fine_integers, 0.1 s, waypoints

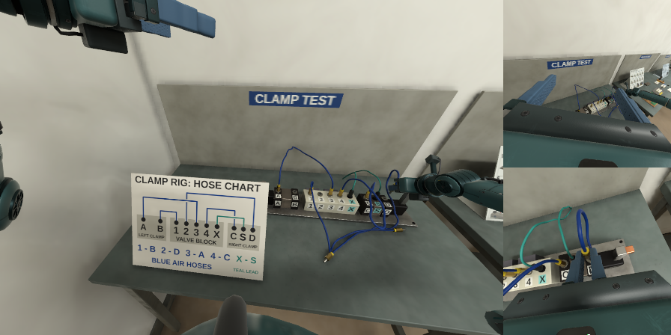R 536 -590 144, 68 -14 -72, -21 -98 0, 13. L 442 66 601, 67 -72 -18, -74 -68 -3, 110. Base. Camera 117 -8 578, 81 -7 -58, -9 -100 0
53562,-59013,14425,28309,-2965,11425,1319,44178,6627,60147,19098,-8639,16094,11000,0,0,0

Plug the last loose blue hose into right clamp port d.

53911,-58960,13708,28203,-2848,11391,21,44110,6601,60139,19088,-8644,16095,11000,36,-29,4
